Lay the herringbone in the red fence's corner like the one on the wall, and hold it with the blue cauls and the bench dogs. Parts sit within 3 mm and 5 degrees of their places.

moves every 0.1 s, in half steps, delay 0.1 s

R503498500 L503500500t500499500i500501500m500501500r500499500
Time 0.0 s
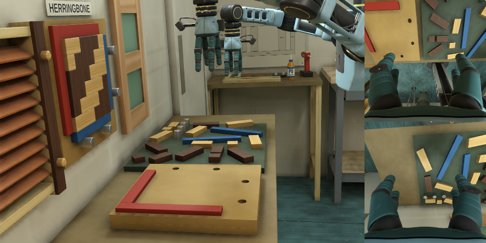C514 R549553659500600500476500403112t519434631i519566631m481566631r481434631e615509698 L519533549500600500524500597112t519566631i519434631m481434631r481566631e574491497

L505518506500496500500t500488500i500512500m500512500r500488500
L508550519500488500500t500488500r500488500
L511584530500480500500t500489500i500511500m500511500r500489500
R502500499 L513608538500476500500t500489500i500511500m500511500r500489500
L515620542500472500500t500489500i500511500m500511500r500489500
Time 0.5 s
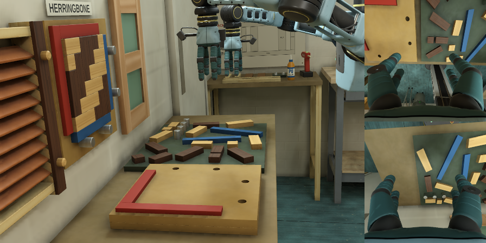C514 R549553660500600500476500403112t519434631i519566631m481566631r481434631e615509698 L520542553500600500517500599090t519553631i519446631m481446631r481554631e572493497

L518624545501472502500t500489500i500511500m500511500r500489500e478526518
L518624545501472502500t500489500i500511500m500511500r500489500
L516624546501472502500t500489500i500511500m500511500r500489500
L515624544501472502500t500490500i500511500m500511500r500489500
L515624544501470502500t500495500i500504500m500504500r500495500
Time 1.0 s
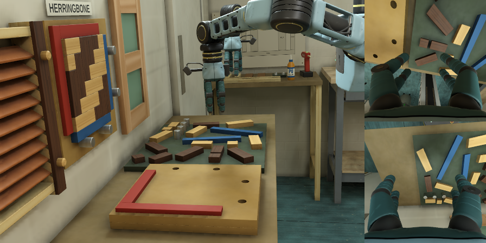C514 R549553659500600500476500403112t519434631i519566631m481566631r481434631e615509698 L523569562500600499496501600056t519535631i519463632m481463632r481537632e568499500

L514616540503472500500t500497500i500505500m500505500r500495500
L513602536503476500500t500496499i500506499m500506499r500494499e474532541
L510572525501484502500t500490498i500515497m500515497r500485497e482522532
L508538514t500501500i500501500m500501500r500499500
L504514505501496502500
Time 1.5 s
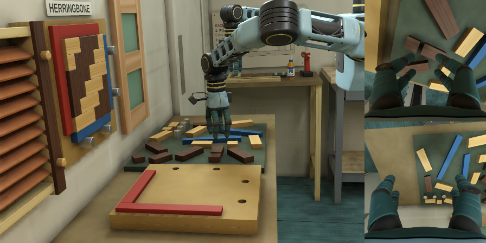C514 R549553659500600500476500403112t519434631i519566631m481566631r481434631e615509698 L525591570500600500479500598034t519525630i519475630m481475630r481525630e562506509

Lt500505501
Lr500503500
L502498499i500499500m500499500
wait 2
L504496499
hold
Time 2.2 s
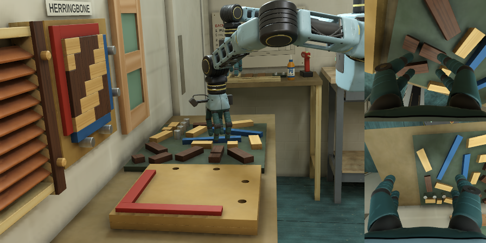C514 R549553660500600500476500403112t519434631i519566631m481566631r481434631e615509698 L525592570500600500478500598045t519530631i519470631m481470631r481530631e561507509

hold
hold
hold
B500503496
B502510484
B504519468
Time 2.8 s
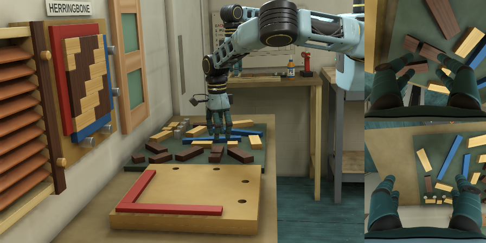C514 R549553660500600500475500403112t519434631i519566631m481566631r481434631e615509698 L526591571500600500478500598045t519530631i519470631m481470631r481530631e561507509

B506529452
B507536441
B508542432
B509544428
B510544427
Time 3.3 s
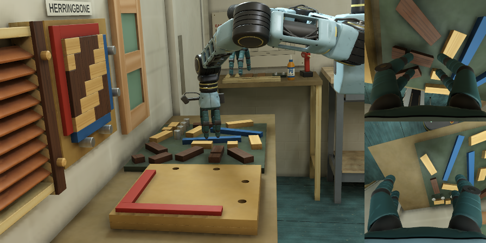C514 R557553663500600500459500409112t519434631i519566631m481566631r481434631e628509689 L518591580500600500496500600045t519530631i519470631m481470631r481530631e543507513

B510541431
B508537439
B506530450
B504522464
B502512480
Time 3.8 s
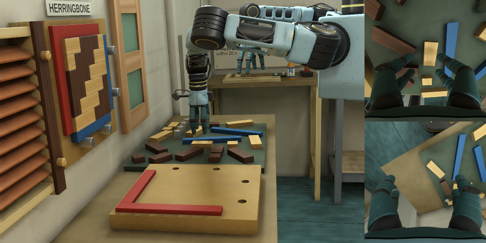C514 R568554666500600500439500421112t519434631i519566631m481566631r481434631e644509675 L511592594500600500519500598045t519530631i519470631m481470631r481530631e520507523

hold
hold
hold
hold
hold
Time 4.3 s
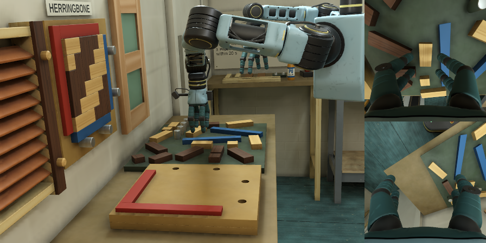C514 R571553667500600500436500423112t519434631i519566631m481566631r481434631e646509672 L511591596500600500523500597045t519530631i519470631m481470631r481530631e516507525

hold
L500532497
L503564497
L503584497
L502578499
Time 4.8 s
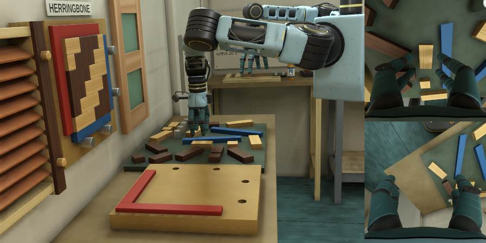C514 R571553666500600500436500423112t519434631i519566631m481566631r481434631e646509672 L511596596500600500523500597045t519530631i519470631m481470631r481530631e516509526

L502552499
hold
L503506497
hold
hold
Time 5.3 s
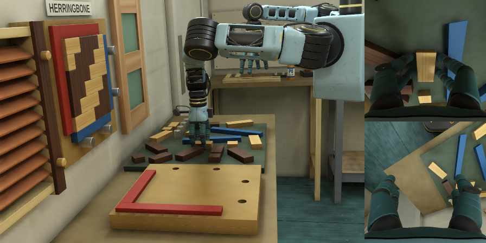C514 R570553666500600500436500423112t519434631i519566631m481566631r481434631e646509672 L511606596500600500523500597045t519530631i519470631m481470631r481530631e516514529

hold
Lt500494500i500505500m500505500r500495500
hold
Lt500494500i500505500m500505500r500495500
Lt500496500i500505500m500505500r500495500
L502498499500498500500t500496499i500505499m500505499r500496499
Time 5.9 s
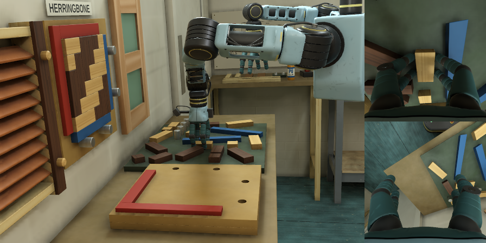C514 R570553666500600500436500423112t519434631i519566631m481566631r481434631e646509672 L511607596500600500523500597035t519525631i519474631m481474631r481526631e516514529

L500492497t500494498i500510497m500509497r500492498
L500462497500494500500t500491497i500515496m500514496r500487496
L495430491500490500500i500514496m500513496
L473414470500478500500
L448422442500466500500
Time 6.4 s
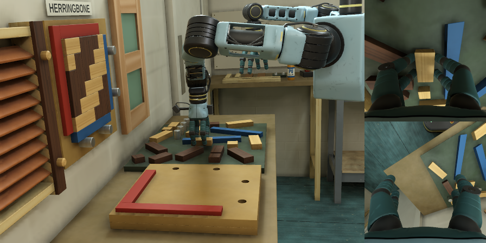C514 R570553666500600500436500423112t519434631i519566631m481566631r481434631e646509672 L511602596500600500520500598031t519523631i519476631m481477631r481524631e516512527

L425450416500456500500e495498417
L412478404500452500500e495518411
L406494396499450498500
L405500394499450498500
L410500391498450501500e508526424
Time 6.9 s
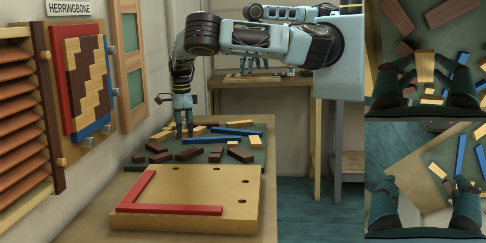C514 R570553666500600500436500423112t519434631i519566631m481566631r481434631e646509672 L496591580500600501490499599031t519523631i519476631m481477631r481524631e515511510

L417500384498452501500e511528427
L430500377498452501500
L440500371498452501500
L454500365498450501500
L465500364498450501500
